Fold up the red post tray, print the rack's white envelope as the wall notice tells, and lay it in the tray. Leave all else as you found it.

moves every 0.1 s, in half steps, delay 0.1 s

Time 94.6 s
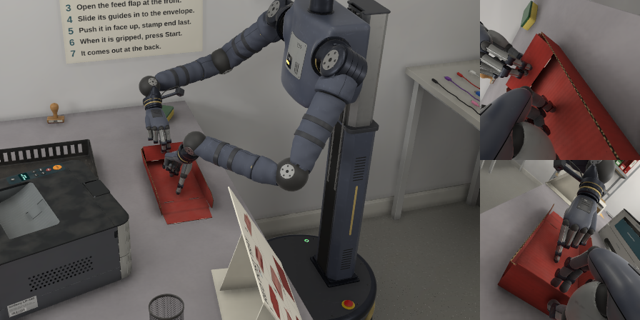C531 R441785742508597477529476407016t515534623i523564625m507565624r490541562l478540556e486738824 L454792702474596491528499404061t511505625i511400625m506456572r490459564l479460558e539746645

R496524498497500499500t500504499m500498500r500501498l500500498
R496528498t501505499i500497500r500500497
R498528497r500501497l500501498
R498526497499500498500t500503500i500497499m500499500r500501497l501501498
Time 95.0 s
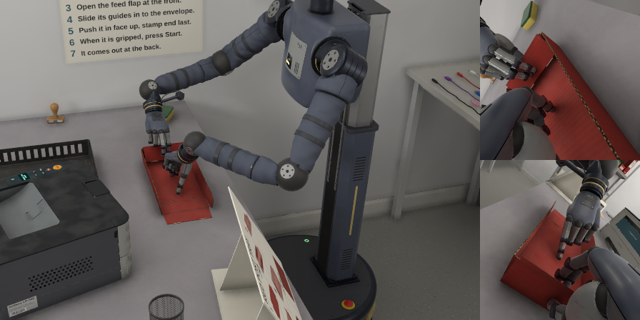C531 R441788742507597476529475408016t515534623i524564625m507564624r490541559l478540554e486739823 L454792702474596491528499404061t511505625i511400625m506456572r490459564l479460558e539746645

R498524497t500501500i500498499m499500500
R496522498t500501500i500500499m500501500r499500500
Rt500501500r500499502l500500501
Rt500501500r500498503l500499502
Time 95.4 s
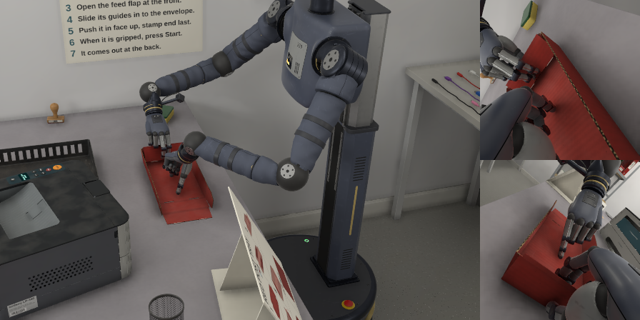C531 R441789741507597475529474408019t515531624i524564625m506565624r490543557l479541553e487740822 L454792702473596491528499404062t511505625i511400625m506456572r490459564l479460558e539746645

Rt500505499i500499500m500499500
Rt500507498i500498500r500500502
Rm500498500r500500501l500501499
R497526499t500505499m500499500
R497532499t500504499
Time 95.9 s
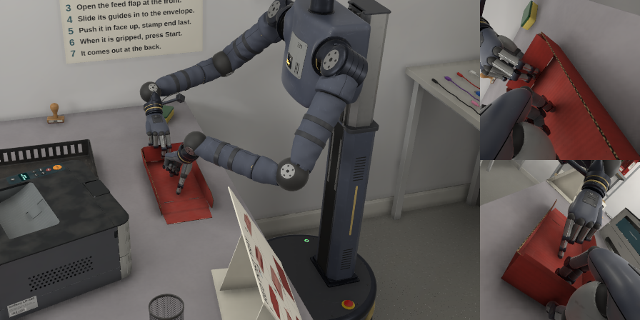C531 R440789741506597475529474408018t515532624i524564625m507564625r490542557l478541553e487740823 L454792702473596491528499404062t511505625i511400625m506456572r490459564l479460558e539746645

R498534501t500503499i499498500l501500500
Rt500502499i499499500m500501500r500499503
Rt500502500l501499501 Lt504501500
Rr500499504l501499502
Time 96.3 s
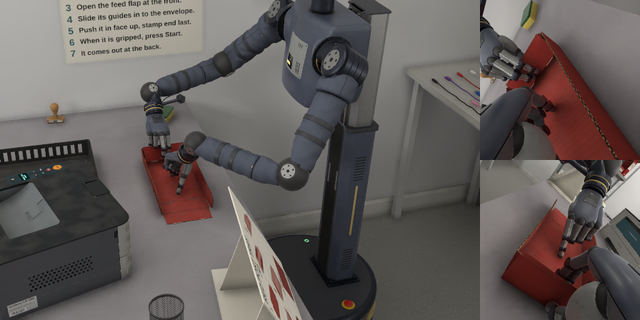C531 R440789741505597474530474408018t516531624i523563625m507564625r490543556l478541553e487740823 L454792702473596491528499404062t511505625i511399625m506456572r490459564l479460558e539746645

Rt500505499i500498500m500499500
Rr500499503l501500500
Rt500503499i500499500m499500500 Lt504502500
R498534501t500502500m500501500r500499504
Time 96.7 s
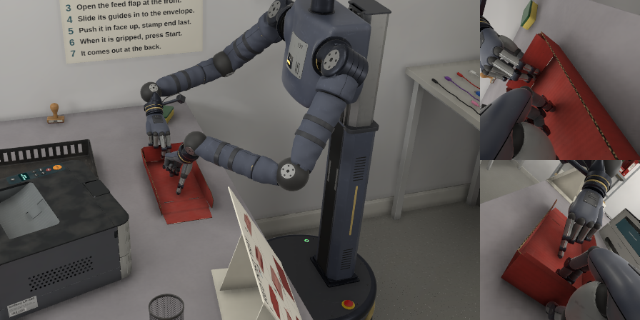C531 R440790741505597474530474408018t516531624i523563625m507564625r490543556l479540554e487740823 L454792702473596491528499404062t511505625i511399625m506456572r490459564l479460558e539746645

R498536501t500501500r500498505l500500501
Ri500501500m500501500r500498506l500500502
Rt500501500l500499503 Lt504501500
Rr500498507 Lt504500500i504502501
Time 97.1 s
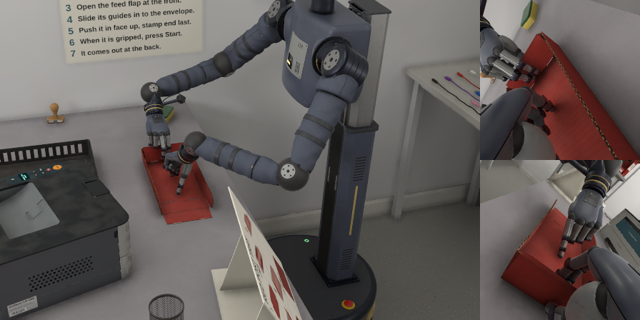C531 R440790741505596474530474408020t516530624i524564625m506565625r490542557l478540555e487741823 L454792702473596491529499404062t511505625i511399625m506456572r490459564l479460558e539746645

Ri500499500
Rt500502499 Li504501501
Rr500499504 Lt504501500
Rt500499500i500499500m500501501r500499508l501500503
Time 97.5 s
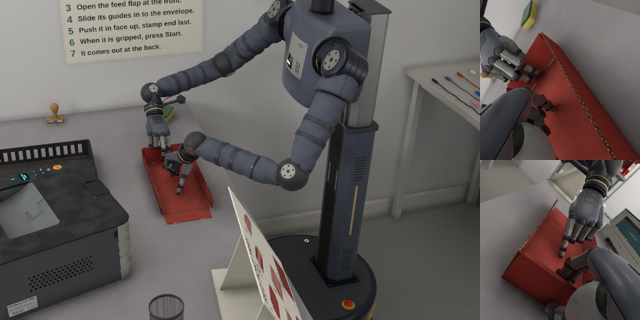C531 R440790741505597474530474408020t515530624i524564625m506565625r490541559l478539557e487741823 L454792702473596491529499404063t511505624i511399624m506456572r490459564l479460558e539746645

R498526501505500492500i500495500m500496501r500499507
R498518501507500493500i500495500
R498514501510500494500i500495500m500495500
R497512502515500498500i500499500m500494500
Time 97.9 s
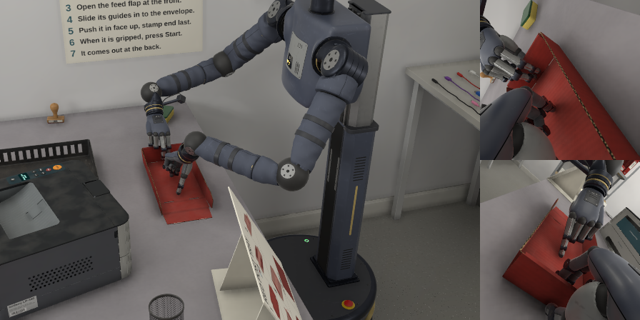C531 R440790742505597476530475408018t515529624i524561626m506563626r490540562l479539560e487740823 L454792702473596491529499404063t511506624i511399625m506456572r490459564l479460558e539746645

R496508500519498500500 Lr500500501
R496504500523498502500t500506499i499494498m500497498l500500499 Lm500500501l500500501
R497502502523500502500t501518495i498488496m500491495r500501500l500500498
R497500502521500503500t503529488i497482493m499486492r500501498l501500497
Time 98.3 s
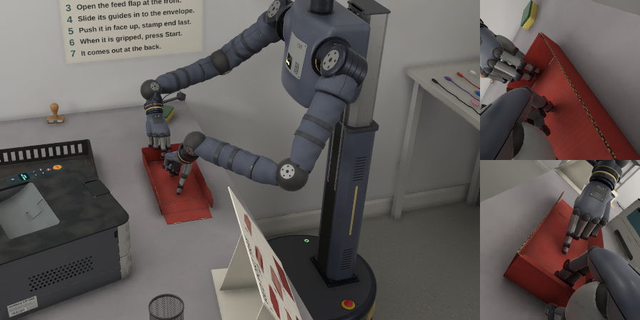C531 R440789742502599490530490405013t515532624i524559626m506560625r490540564l479539559e484738823 L454792702474596491528499404063t511506624i511399625m506456573r490459565l479460558e539746645

R496498500515500502500t504531484i497481491m499484491r500500497
R496498500510500501500t504527486i497485493m499488493r500500497l501501497
R496496500t504528485i495483492m499486493r500500497
Rr500500497l500500498 Li504500501
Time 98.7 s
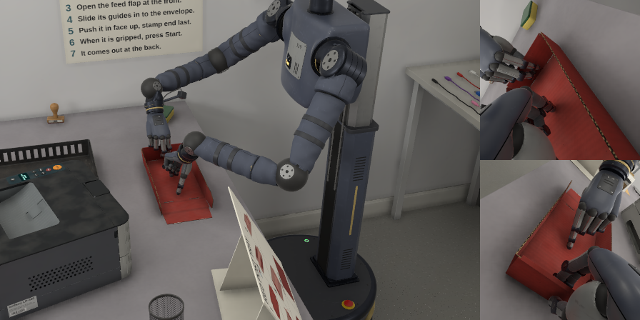C531 R440789743500600500530500405001t516539622i523555624m507555623r490541561l479540556e483736822 L454792702474596491528498404063t511506624i511399625m506456573r490459565l479460559e539746645

Ri499482492r500501497l500500498
Rt505529485l500500498
hold
Ri502484493r499501498l500501498
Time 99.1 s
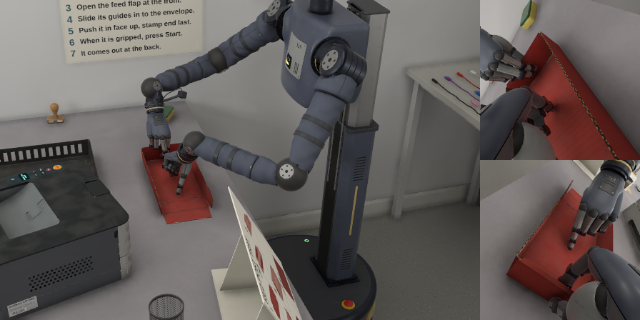C531 R440789743500600500530500405000t514538622i518553624m508554623r490541558l479540553e483736822 L454793703474596490528498404064t511507624i511398624m506456573r490459565l479460559e539746645

hold
R496502500494500499500t504525488i501487494m497489494r500501499
R497510502488500496500t503522490i500489495m497490495l500501499
R497518502487500494500t502519492i500490496m498492496
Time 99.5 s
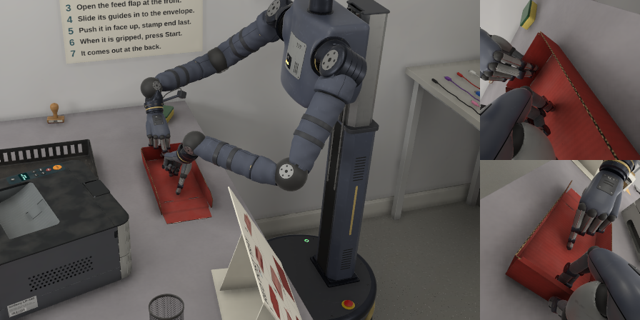C531 R440789743500600499530499405001t515538622i521554625m508554623r490542556l478541552e483736822 L454793703474596490528498404065t511507624i511398624m506456573r490459565l479460559e539746645

R497526502490500495500t502517493i500491496m499493496
R498530501493500497500t502516494i499492497
R500530500t501515494i498491496m499494497
Rt501514495
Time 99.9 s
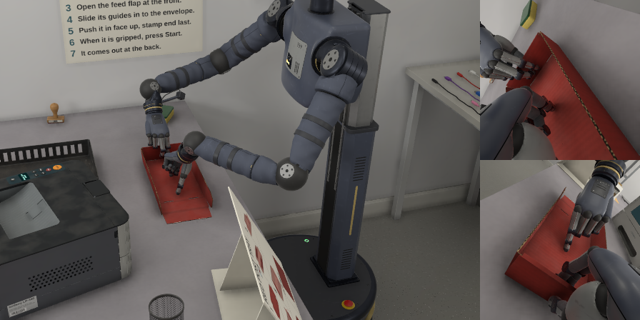C531 R440790743503599490530489405001t516539622i524554625m506554623r490543556l478542551e484738823 L454793703474596490528498404064t511507624i510398624m506456573r490459565l479460559e539746645

R500530500t501513495
Ri498492497m500495498
hold
hold
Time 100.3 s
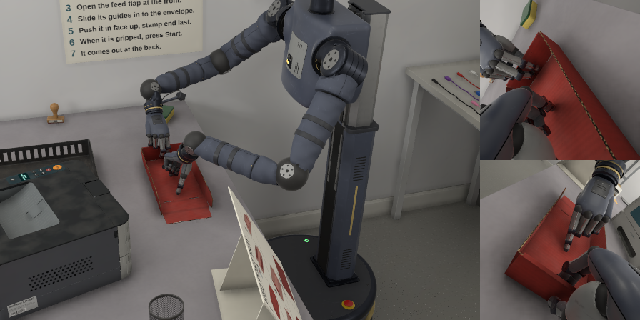C531 R440790743502599489530489405001t516538622i524554624m506554623r490543555l478542551e485738823 L454793703474596490529498404064t511506624i510398624m506456573r490459565l479460559e539746645

R500536500t501513496
R500540500
R501540502
hold
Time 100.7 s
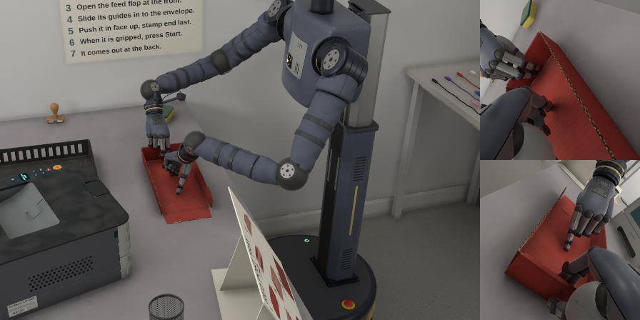C531 R440790743501599489530489405002t516537622i524553624m506554623r490543555l478542551e485738822 L454793703473596490529498404064t510506624i510398624m506456573r490459565l479460559e539746645

hold
hold
hold
R500520504506500494500t500507498i499497499m500498499r500500501 L496530490495496492500
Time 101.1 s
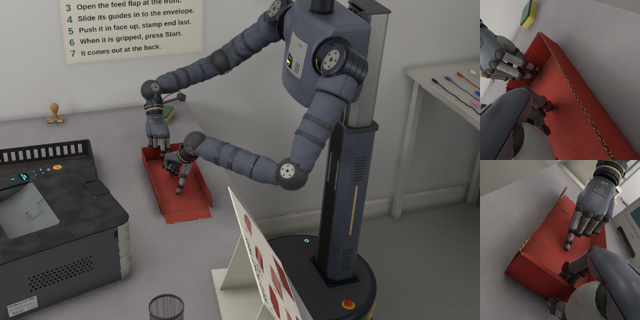C531 R440790743501599489530489405002t516537623i524553624m506553623r490543554l478542551e485738822 L454793703473596490529498404064t510506624i510398624m506456573r490459565l479460559e539746645

R500502504508500495500t500500499i500499500m500499500 L489526486495490492500
R499496503508500497500t500498500i500501500m500501500e490488504 L489520486
R500494500509500499500t501497500i500502499m500502499r500500499 L494514487
R499492498510500501500t501496500i500503499m500503499 L495506489t503497501i500508502m500500499r500500499l500500499
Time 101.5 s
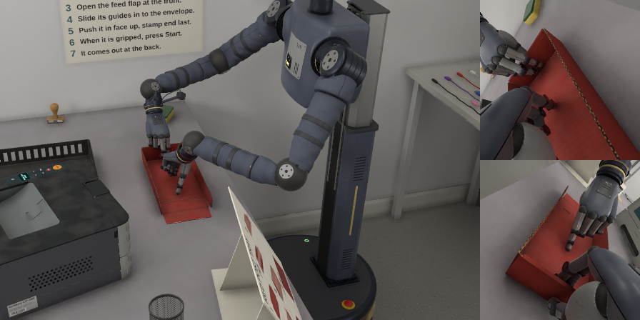C531 R440790743502600493530493405005t516536622i524555625m507555624r490543555l478542551e484737823 L453792702476596490532498405064t512505624i515396624m506456573r490459565l479460559e538746645

R499490498508500502500t500491501i501510500m500509500r500499502l500499501 L496496490t502494502i500511503m500500497r500500497l500500497
R500486500506500501500t499483501i500519500m500520501r500498506l501497503 L499480494t501494502
R500476500506500501500t499476501i499529499m500527501r500499505l500499504 L500466496t500505499i500496499m500500502r500500502l500500502
R500464500t499473501i499528500m500527501r500499507l501499503 L500452500i500491498r500501503l500500502
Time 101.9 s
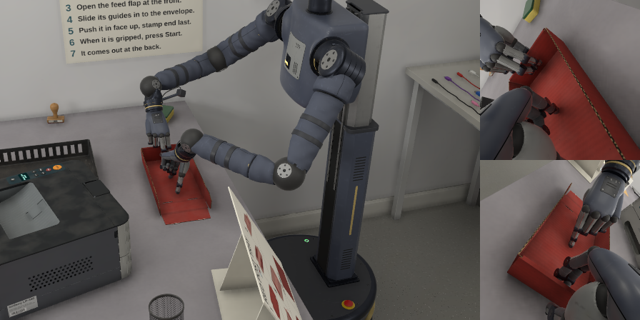C531 R440786743501600499530499405035t516522624i525571625m507572624r490541559l478540553e482735823 L453789700477597488533495406053t515501626i515408627m506456571r490459562l478460556e537745644

R500472500t500479501i499518501m500522501l501500505 L500466500m500500503r500500502
Rt500487500i500510501r500499504 L500488500r500500501l501500501
Ri500505500l500500504
R500500500r500500501l500500502 L500500500
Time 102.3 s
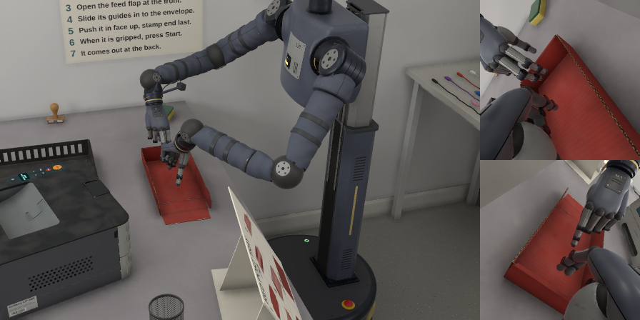C531 R440782743500600500530500405085t515497625i524596626m507598625r490541565l479539558e481733824 L453783700477597487533495406065t515508624i515399625m506456574r490460565l479460559e536743643

R502490499 L500492500
R504480500 L501480502
R504466500 L501464502
R502452499 L500450500500498500500
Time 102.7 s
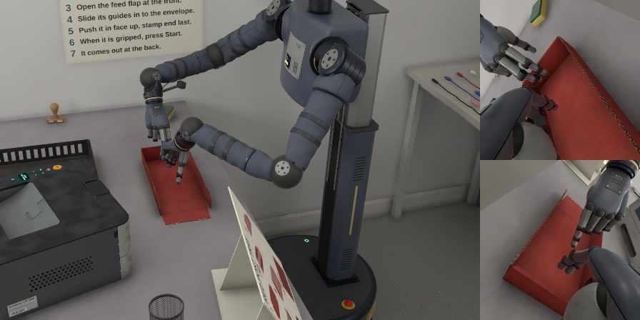C531 R440779743500600500530500405089t515495624i524598625m507599625r491541566l479539560e480732825 L453780701478597487533495406065t515508624i515399625m506456574r490460566l479461559e535742642

R500462500 L500460500
R500486500 L500484500500500500500
R500498500
hold
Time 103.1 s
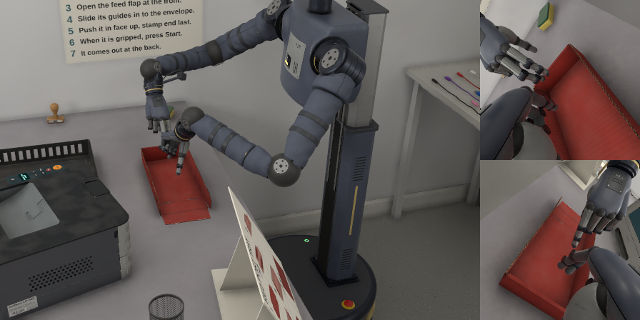C531 R440772743500600500530500405089t515495624i524598625m507599625r491541566l479539560e479730825 L453773701477596487533495406065t515508624i515399625m506456574r490460566l479461559e534741641

hold
hold
R502500499
R504498500
hold
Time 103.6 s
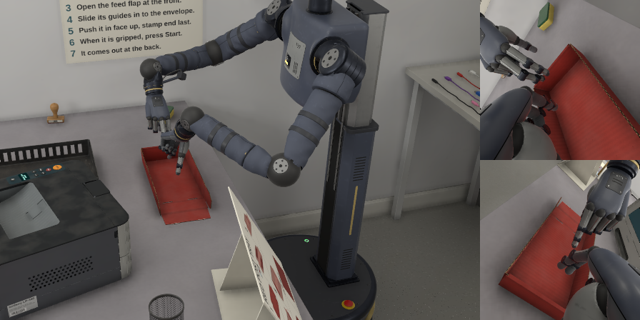C531 R440772743500600500530500405089t515495624i524598625m507599625r491541566l479539560e479730825 L453773701477597487533495406065t515508624i515399625m506456574r490460566l479461559e534741641

hold
hold
R504500491498500504500 L498502489501488497500t500494500i500506500
R507500481498500508500 L495504477503474493500t500489500i500511500
R510502470499502510500 L490504466504460491500t500490498i500511496
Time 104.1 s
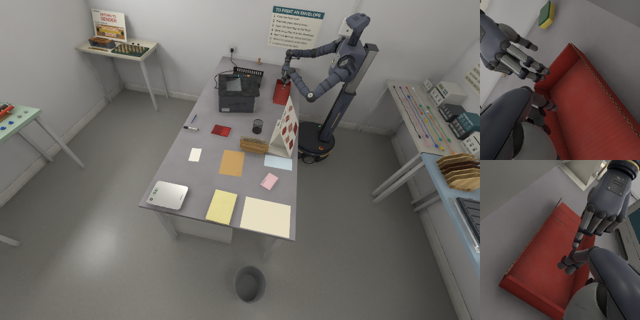C552 R630772753499600500479500402089t515495624i524598625m507599625r491541566l479539560e705731806 L619774710475597498486495401062t515506625i515401626m506456574r490460566l479461559e661741619

R491502461505502512500 L470504468497452489500t500491494i500511489
R490502459507502513500 L468504467496448486500t500490487i501512483
R491500461507502513500 L468504467496448486500t501489485i501507489
R491500461504502514500 L466504466498448487500t500496491i500503493
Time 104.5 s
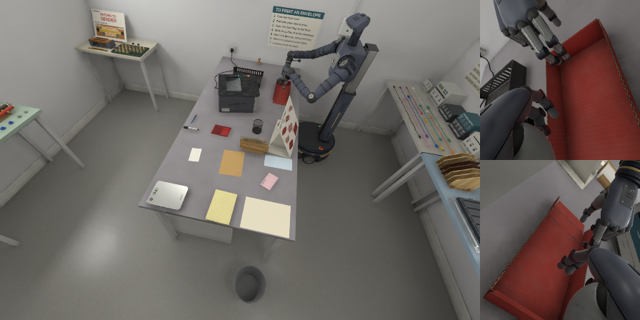C552 R628772745491599505477502403089t515495624i524598625m507599625r491541566l479539560e704733803 L613775703486598490520493402038t515491618i515419614m506456574r490460566l479461559e662742618

R491502461504502514500 L467504464498448487500t500499498i500499500
R491506461507500513500 L467504464496448486500t500496499i500503499m500500499r500500499l500500499
R492512464505500512500 L466506466495448488500t500497497i500501499m499500500r499500500l500501500
R494524474504502509500 L466506466497448489500t500497500i501503499m500500499
